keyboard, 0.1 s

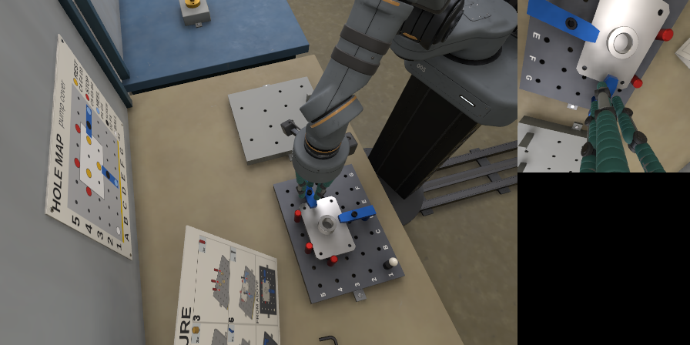R 94 663 305, 0 100 0, -16 0 -99, 26. Base. Camera 1606, -4 88 47, 100 4 0

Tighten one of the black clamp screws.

-
